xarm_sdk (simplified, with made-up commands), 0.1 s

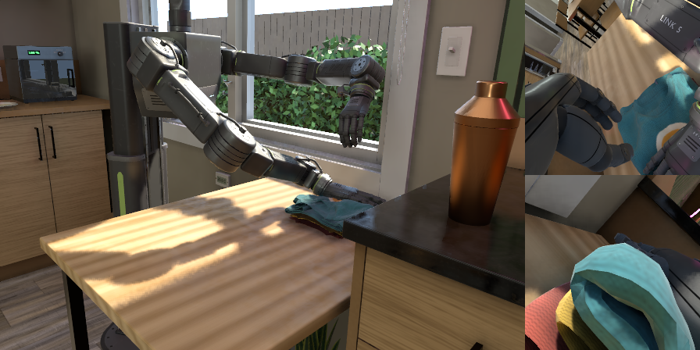R 603 -84 -10, 46 -10 -89, 87 -18 47, 26, tips 47 87 62, 23 121 81, 4 131 84, -14 118 86, -34 103 71. L 568 -101 202, 11 -7 -99, 37 93 -3, 25, tips 13 -21 104, 18 -58 105, 3 -58 105, -11 -59 102, -23 -60 92. Base. Camera 613 -1179 421, -24 93 -28, 97 25 2
right.set_servo_cartesian([603.5, -83.9, -9.9, 152.3, 0.0, 78.2])
right.set_gripper_position(273)
right.move_thumb(46.6, 87.4, 62.4)
right.move_index(22.8, 121.0, 81.1)
right.move_middle(3.7, 130.7, 83.8)
right.move_ring(-14.3, 118.5, 86.0)
right.move_little(-33.7, 103.4, 71.4)
left.set_servo_cartesian([568.0, -101.2, 201.8, -178.5, 7.6, 158.4])
left.set_gripper_position(263)
left.move_thumb(12.7, -20.6, 104.3)
left.move_index(17.6, -58.1, 105.3)
left.move_middle(3.3, -58.2, 104.9)
left.move_ring(-10.7, -58.6, 102.3)
left.move_little(-23.1, -60.2, 92.1)
base.move(0.0, 0.0, 0.0)

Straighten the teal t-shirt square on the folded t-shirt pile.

right.set_servo_cartesian([602.9, -83.8, 4.7, 152.2, 0.0, 78.1])
right.set_gripper_position(272)
right.move_thumb(46.3, 87.2, 62.4)
right.move_index(22.8, 120.9, 81.3)
right.move_middle(3.5, 130.3, 84.6)
right.move_ring(-14.8, 121.9, 79.5)
right.move_little(-33.8, 103.2, 71.4)
left.set_servo_cartesian([568.0, -101.3, 201.8, -178.5, 7.6, 158.4])
left.set_gripper_position(264)
left.move_thumb(12.7, -20.4, 103.8)
left.move_index(17.6, -58.3, 106.0)
left.move_middle(3.3, -58.3, 105.0)
left.move_ring(-10.7, -58.7, 102.2)
left.move_little(-23.1, -60.4, 92.1)
base.move(0.0, -0.1, 0.0)
